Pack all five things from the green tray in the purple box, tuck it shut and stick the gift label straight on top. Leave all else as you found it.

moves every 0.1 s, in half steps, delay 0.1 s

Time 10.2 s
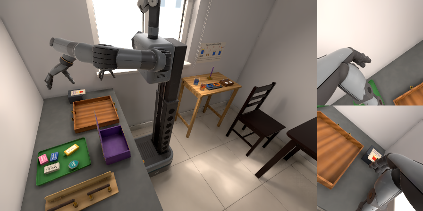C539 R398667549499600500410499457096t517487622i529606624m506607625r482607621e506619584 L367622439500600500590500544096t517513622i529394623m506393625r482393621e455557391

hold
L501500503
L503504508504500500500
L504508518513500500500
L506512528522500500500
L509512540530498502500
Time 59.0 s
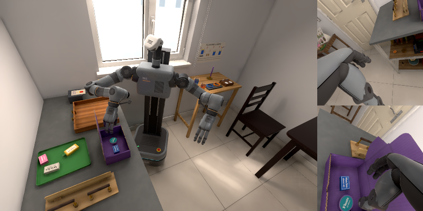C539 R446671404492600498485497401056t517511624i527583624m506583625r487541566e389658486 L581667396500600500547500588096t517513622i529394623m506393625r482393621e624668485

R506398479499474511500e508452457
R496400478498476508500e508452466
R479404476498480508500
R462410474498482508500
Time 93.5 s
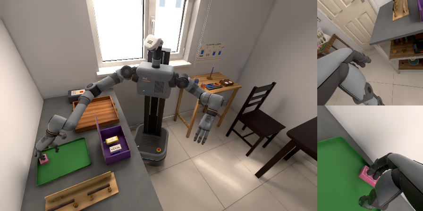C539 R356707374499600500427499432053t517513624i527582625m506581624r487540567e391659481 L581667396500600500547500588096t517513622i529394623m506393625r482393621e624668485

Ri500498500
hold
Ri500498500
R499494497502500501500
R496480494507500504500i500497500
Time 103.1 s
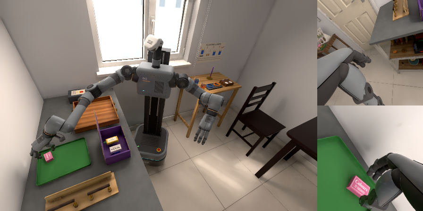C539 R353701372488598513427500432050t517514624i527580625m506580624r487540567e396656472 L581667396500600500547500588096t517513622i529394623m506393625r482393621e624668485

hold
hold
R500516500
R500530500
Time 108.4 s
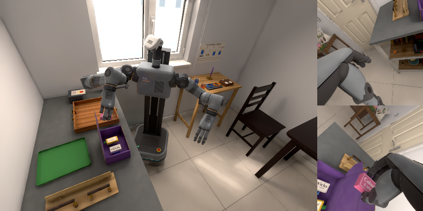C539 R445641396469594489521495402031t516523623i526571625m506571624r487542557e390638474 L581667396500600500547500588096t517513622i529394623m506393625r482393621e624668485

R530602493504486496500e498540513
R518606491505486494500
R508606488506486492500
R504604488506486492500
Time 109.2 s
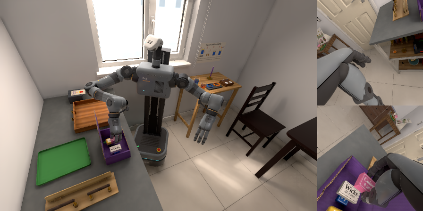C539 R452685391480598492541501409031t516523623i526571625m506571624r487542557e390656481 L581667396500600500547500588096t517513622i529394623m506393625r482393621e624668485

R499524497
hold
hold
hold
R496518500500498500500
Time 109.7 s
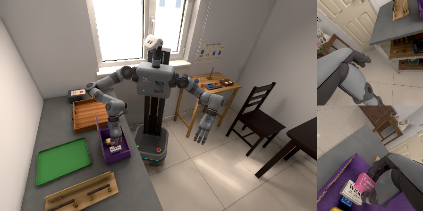C539 R452690391482598491542500409031t516523623i526571625m506571624r487542557e390659483 L581667396500600500547500588096t517513622i529394623m506393625r482393621e624668485

R496536500
R495542502
R497540501
R499534502
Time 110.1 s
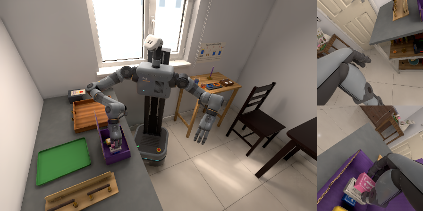C539 R451696391482598491543500410031t516523623i526571625m506571624r487542557e390661485 L581667396500600500547500588096t517513622i529394623m506393625r482393621e624668485

R500524500t502509498r500501499
R500520500
R502518501t501507499i500496499m500497499
R502512501t500502500i500499500m500499500r500499501
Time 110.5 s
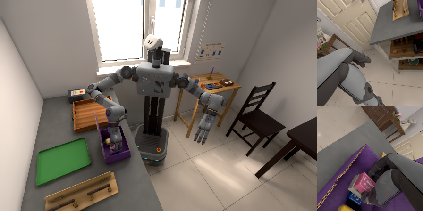C539 R451702391482598491543500410031t517523623i526571625m506571624r486543556e391664486 L581667396500600500547500588096t517513622i529394623m506393625r482393621e624668485

R500506500502500501500t499500500i500501500m500501500
Rt500499500i500502500m500502500
Rt500498500i500502500m500502500
R499502502t500498500i500502500m500503500
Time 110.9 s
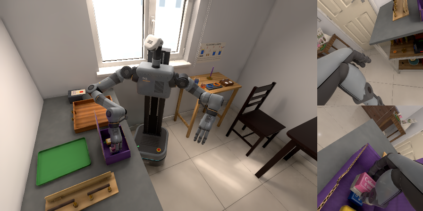C539 R451703391482598492543500410034t516521624i526572625m506572624r487542557e391664486 L581667396500600500547500588096t517513622i529394623m506393625r482393621e624668485

Rt500495500i500505500m500505500r500500501
Rm500504500r500499505
Rr500498506
Rr500499506
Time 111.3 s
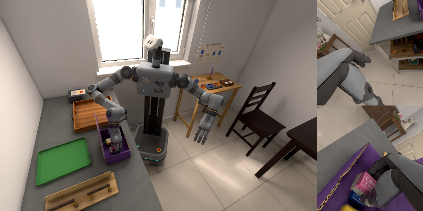C539 R451704391482598492543500410043t516517624i526577625m506577624r487541559e391664486 L581667396500600500547500588096t517513622i529394623m506393625r482393621e624668485

Rr500500505
Rr500500503
Rr500500502
hold
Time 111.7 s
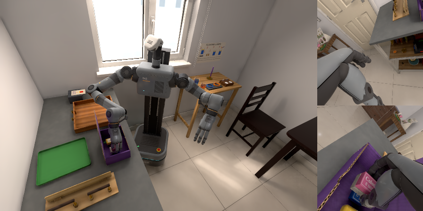C539 R451703391482598492543500410045t516516624i526578625m506578624r487540566e391664486 L581667396500600500547500588096t517513622i529394623m506393625r482393621e624668485

hold
R500476500e496486496
R501448498e491472491
R503422499499500497500
R504406502501498494500
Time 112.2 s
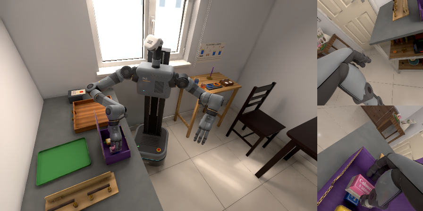C539 R451696391482598491543500410045t516516624i526578625m506578624r487540567e390661485 L581667396500600500547500588096t517513622i529394623m506393625r482393621e624668485

R509400509505494491500
R514398516505492489500t500497500i500503500m500503500
R521400520505494489500t500492500i501508500m500508500
R527402523505494491500t500487500i501513500m500513500
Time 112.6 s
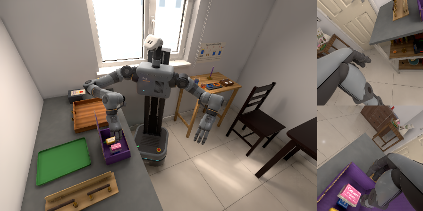C539 R454674393489599493547499412048t516514624i526579625m506579625r487540567e389653482 L581667396500600500547500588096t517513622i529394623m506393625r482393621e624668485

R530404524504496493500t500483500i502516500m500516500
R534406526505496494500t501483500i502516500m500518500
R532414525506496492500t501486499i501513499m500513500
R528422521506494492500
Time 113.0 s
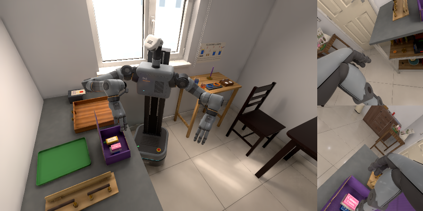C539 R461654399495600496550499413089t517494624i528599625m506599625r487540567e390646477 L581667396500600500547500588096t517513622i529394623m506393625r482393621e624668485

R521440515506494492500m500503500
R514460512505496494500
R506480505502498496500
R502494501
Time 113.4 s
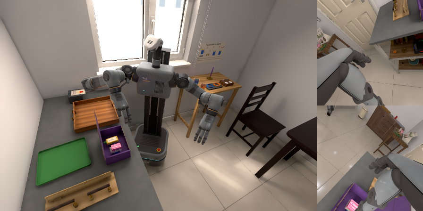C539 R465642403500600500553500415096t517489623i529604624m506604625r487540567e392641473 L581667396500600500547500588096t517513622i529394623m506393625r482393621e624668485

hold
hold
R500496500e500490500 L500496500
R500482500e499476502 L500482500e500482500
R499464502e499464502 L500464500e500466500
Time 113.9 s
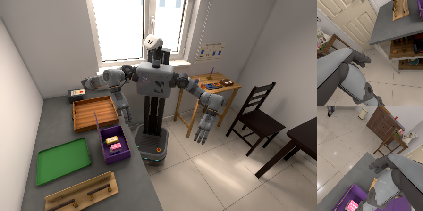C539 R466642403500600500553500415096t517489623i529604624m506604625r487540567e392640472 L581667396500600500547500588096t517513622i529394623m506393625r482393621e624668485

R499454502e500456500 L499454502e500456500
R499454502e501454498 L499454502e500456500
R500458500e500458500 L500460500e500458500
R500472500e499468502 L500472500e501468503
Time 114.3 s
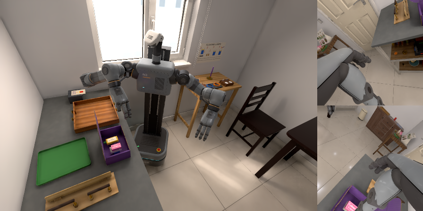C539 R465633403500600500553500415096t517489623i529604624m506604625r487540567e392632472 L581658396500600500547500588096t517513622i529394623m506393625r482393621e624660485

hold
L500498500
hold
hold
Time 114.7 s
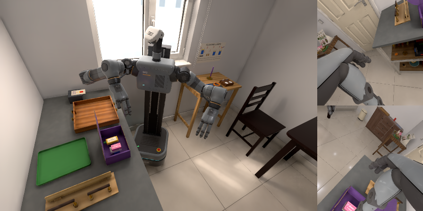C539 R466629403500600500553500415096t517489623i529604624m506604625r487540567e392628473 L581655396500600500547500588096t517513622i529394623m506393625r482393621e624656485

R500498500
B500500501
B500500507
B500500518
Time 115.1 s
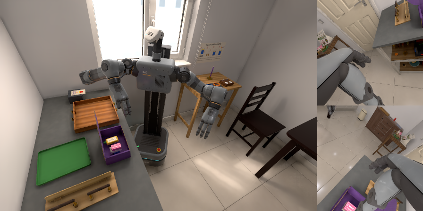C539 R466629403500600500553500415096t517489623i529604624m506604625r487540567e392628473 L581654396500600500547500588096t517513622i529394623m506393625r482393621e624656485

R503500499 L502500501 B500500532
B500500543
L505500503 B500500553
L504500502 B500500560
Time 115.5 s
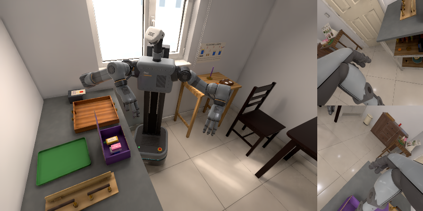C539 R479629399500600500561499421096t517489623i529604624m506604625r487540567e397628463 L594654404500600500538500593096t517513622i529394623m506393625r482393621e627655495

R502500501 B500500566
B500500571
B500500576
R502498501 B500500579
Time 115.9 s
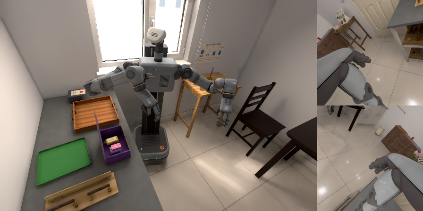C539 R505629395500600500576500435096t517489623i529604624m506604625r487540567e411628443 L617654424500600500518500598096t517513622i529394623m506393625r482393621e631656518

L501500503 B500500580
B500500578
B500500574
B500500570
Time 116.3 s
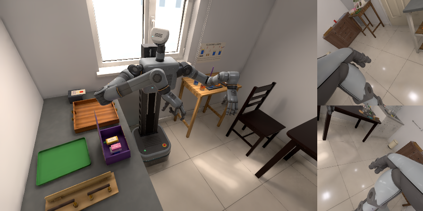C539 R537629399500600500589500455096t517489623i529604624m506604625r487540567e434628422 L639655453500600500495500600096t517513622i529394623m506393625r482393621e630656548

B500500563
B500500554
L498498499 B500500545
R496500498 L499498497 B500500535
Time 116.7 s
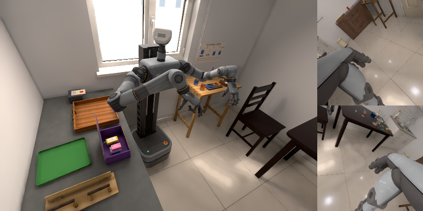C539 R560629406500600500596500472096t517489623i529604624m506604625r487540567e456628410 L650655478500600500477500597096t517513622i529394623m506393625r482393621e624656571

B500500524
L499500497 B500500512
R496500498 L497500496 B502500503
B510500499
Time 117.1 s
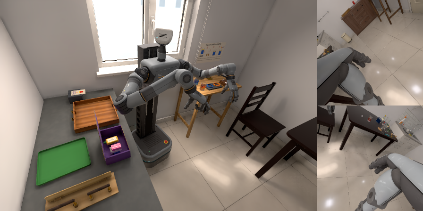C539 R567629409500600500598500478096t517489623i529604624m506604625r487540567e466628406 L653654487500600500470500596096t517513622i529394623m506393625r482393621e620656580

B520500499
B531500500
B540500500
B548500500
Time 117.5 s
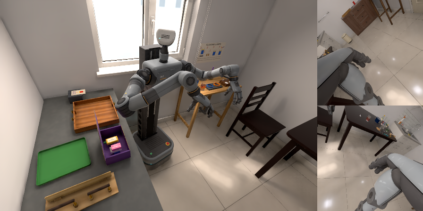C539 R573629401501600500597499478096t517489623i529604624m506604625r487540567e470628400 L659654478500600500471500596096t517513622i529394623m506393625r482393621e625656573

B556500500
B561500500
B565500501
B566500501
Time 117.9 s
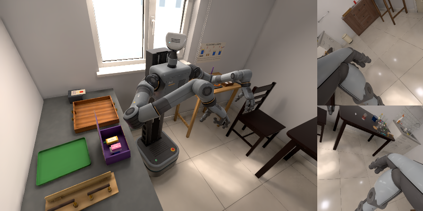C539 R588629381501600500597499478096t517489623i529604624m506604625r487540567e484628381 L674654458500600500471500596096t517513622i529394623m506393625r482393621e639656554

B567500500
B565500500
B562500500
B557500500
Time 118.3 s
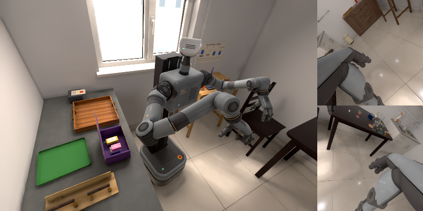C539 R606629358500600500598500478096t517489623i529604624m506604625r487540567e502628358 L691655435500600500471500596096t517513622i529394623m506393625r482393621e657656531

B552500500
B545500500
B535500500
B525500500
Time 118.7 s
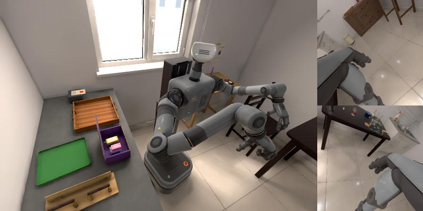C539 R619630340500600500598500478096t517489623i529604624m506604625r487540567e516628339 L705655418500600500471499596096t517513622i529394623m506393625r482393621e671655513

B515500500
hold
B500500496
B499500490
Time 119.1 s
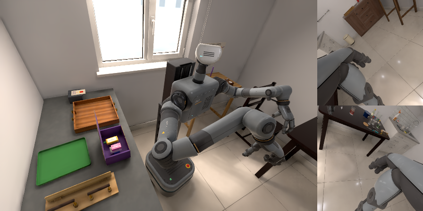C539 R622629336500600500597500478096t517489623i529604624m506604625r487540567e520628333 L708655413500600500471500596096t517513622i529394623m506393625r482393621e675655507

B500500483
B500500476
L500500496 B500500470
B500500464
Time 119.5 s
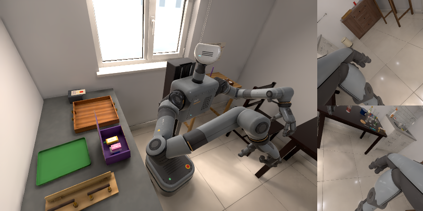C539 R615629334500600500596500473096t517489623i529604624m506604625r487540567e515628336 L705655406500600500476500597096t517513622i529394623m506393625r482393621e677656502

R497498501 L497498501 B500500460
B500500455
R498500499 L498500499 B500500450
L499500497 B500500444
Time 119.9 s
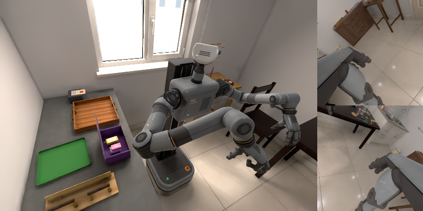C539 R596629327500600500591500459096t517489623i529604624m506604625r487540567e496628345 L696654386500600500490500600096t517513622i529394623m506393625r482393621e683655483

B500500440
R497500501 B500500436
B500500432
B500500427
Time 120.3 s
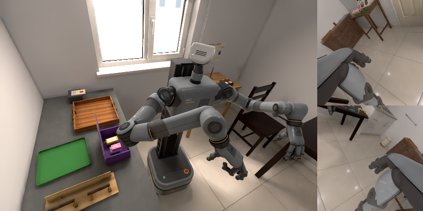C539 R575629324500600500583500444096t517489623i529604624m506604625r487540567e481628355 L683654364500600500507500600096t517513622i529394623m506393625r482393621e686655466

B500500424
B500500421
B500500420
B500500417
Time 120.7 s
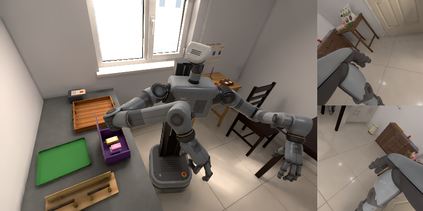C539 R544629324500600500568500427096t517489623i529604624m506604625r487540567e461628376 L659654339500600500529500596096t517513622i529394623m506393625r482393621e685655438

R499498502 B500500415
B500500414
R497500501 L497500501 B500500414
B500500414
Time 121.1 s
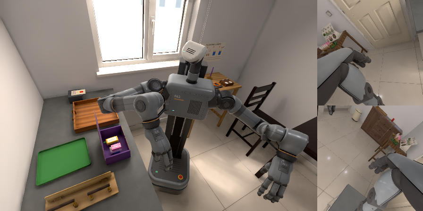C539 R512629334500600500547500412096t517489623i529604624m506604625r487540567e444628405 L626654319500600500553500585096t517513622i529394623m506393625r482393621e677655408

B500500414
L500498500 B500500415
B500500416
B500500417
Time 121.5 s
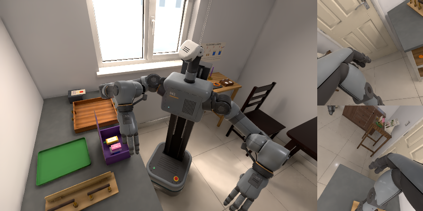C539 R482629351500600500523500403096t517489623i529604624m506604625r487540567e435628437 L589654308500600500573500569096t517513622i529394623m506393625r482393621e661655381

B500500419
B500500423
L502500501 B500500426
B500500430
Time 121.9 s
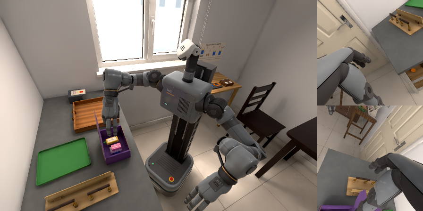C539 R459629373500600500499500400096t517489623i529604624m506604625r487540567e434628468 L553654306500600500587500549096t517513622i529394623m506393625r482393621e640655359

R503500499 B500500434
B500500438
B500500442
B500500447
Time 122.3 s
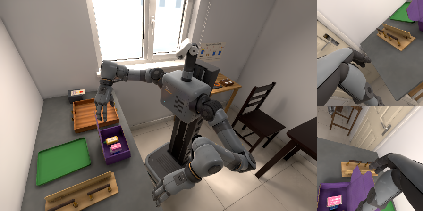C539 R445629395500600500480500402096t517489623i529604624m506604625r487540567e440628494 L524654311500600500595500531096t517513622i529394623m506393625r482393621e619655346

L503500499 B500500452
B500500458
R501498498 B500500463
B500500469
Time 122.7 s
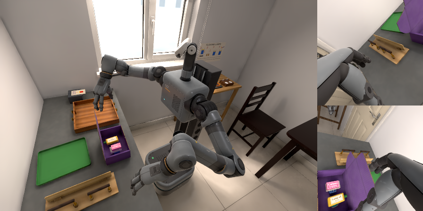C539 R438629412500600500466500406096t517489623i529604624m506604625r487540567e447628512 L504654317500600500598500518096t517513622i529394623m506393625r482393621e603655339

B500500475
B500500481
R501500498 L503500499 B500500487
B500500493
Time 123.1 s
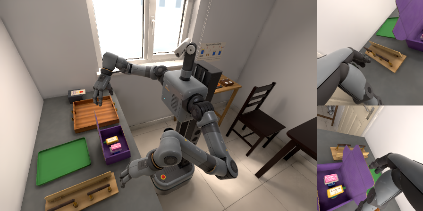C539 R435629421500600500460500409096t517489623i529604624m506604625r487540567e452628521 L495654322500600500599500511096t517513622i529394623m506393625r482393621e593655336

L503500499
hold
hold
hold
hold
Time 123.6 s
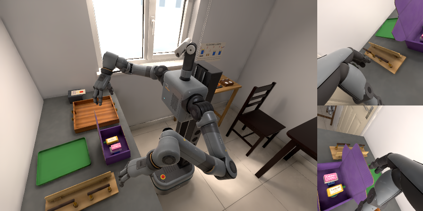C539 R435629422500600500459500409096t517489623i529604624m506604625r487540567e452628522 L494654322500600500600500510096t517513622i529394623m506393625r482393621e592656336

Lr500502500
Lr502520501
Lr504551488
Lr505562459
Lr503542448
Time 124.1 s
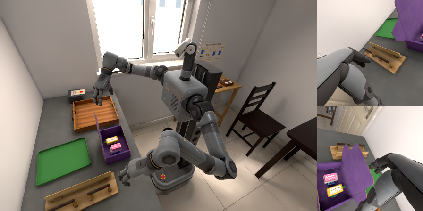C539 R435629422500600500459500409096t517489623i529604624m506604625r487540567e452628522 L494654322500600500599500510096t517513622i529394623m506393625r485432616e592656336

Lr500515460
Lr500499485
Lr500500495
R499500502498500499500t500502501i499495501m500498500 L496498503t500497501i500502501m500503500
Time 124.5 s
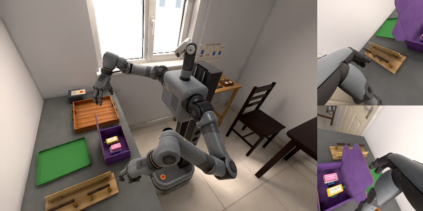C539 R435629422500600500459500409096t517489623i529604624m506604625r487540567e452628522 L494654322500600500599500510096t517513622i529394623m506393625r487459569e592656336

R493504501492500498500t500507501i499489501m500492500 L480492517505504507500t500492502i499508501m500508500
R484510501483500498500t500512501i499487501m500489500 L461484532511508514500t500488502i499511501m500512500
R476516499475502496500t500511501i499489500m500489500 L442478547514512521500t500490501i499511500m500512500
R471520499469502495500t500508500i499490500m500489500 L430474559518514527500t500489500i499511500m500512500
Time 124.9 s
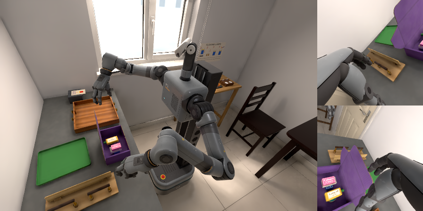C539 R433631421501600491459492409079t517497624i528591625m506595625r487540567e454630524 L488652327493600505600506506083t517503624i528404625m506403625r487460567e589657335

R471520499466502496500i499490500m500488500 L425474563520516528500t500491500i499512500m500512500
R471520499466502496500t499503498i499491500m500488500 L424476562520516528500t500490500i499512500m500512500
R472520497466500496500t499508499i500497499m500495499 L424480562521514529500t500489500i499510500m500510500
R471522496466500496500t500511500i500497500m500495500 L425484563523514530500t500491500i500505500m500505500
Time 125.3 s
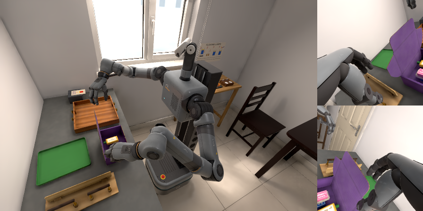C539 R427635420504594467457471414059t517505624i527580625m506581625r487540567e459640531 L471647341475594521596526497057t517492624i527419625m506418625r487460567e579661336

R471522496464502495500t500503500i500497499 L424488565523514530500t500499500
R471520496466502496500t501513499i499490499m500490498r500500498 L424490565522512527500t500488498i499508499m500509498r500500498
R471520499469502495500t500503500i500499500m500499500r500500501 L425492563520512526500t500498500i500501500m500501500r500499500
R474520498471500496500t500509499i500498500m500497499r500500499 L431496557519512525500t500491499i500504500m500504500r500500499
